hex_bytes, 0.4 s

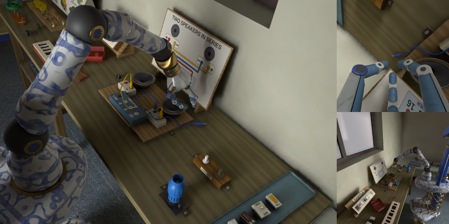R 143 722 894, 51 86 -6, -56 38 74, 24, tips 0 -20 146, 17 10 147, -17 10 147. Base. Camera 850, 5 65 76, 100 -8 0

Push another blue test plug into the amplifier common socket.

7DC83FA069498A14AFD50800800800800800800800800800800800800
